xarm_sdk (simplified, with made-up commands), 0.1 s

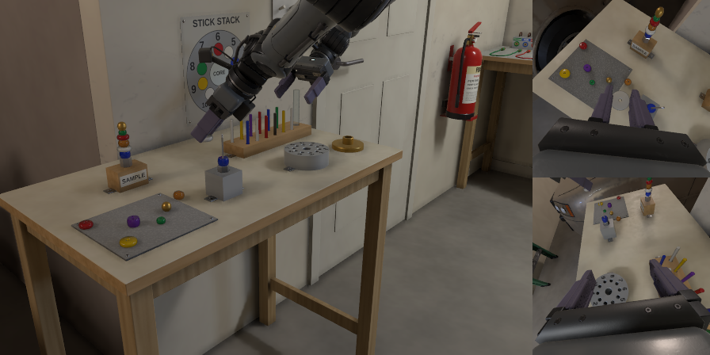R 442 -74 171, 17 81 -57, 98 -21 -1, 94. L 434 323 173, 63 15 -76, 23 -97 0, 30. Base. Camera -189 1100 469, 48 -79 -37, -85 -52 -1
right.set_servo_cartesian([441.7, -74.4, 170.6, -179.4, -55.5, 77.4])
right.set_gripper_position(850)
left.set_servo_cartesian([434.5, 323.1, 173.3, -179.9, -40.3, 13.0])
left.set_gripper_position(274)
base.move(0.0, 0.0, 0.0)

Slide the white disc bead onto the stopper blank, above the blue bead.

right.set_servo_cartesian([441.8, -74.7, 170.7, -179.4, -55.5, 77.4])
left.set_servo_cartesian([446.3, 275.2, 174.3, -179.9, -40.3, 8.0])
left.set_gripper_position(187)
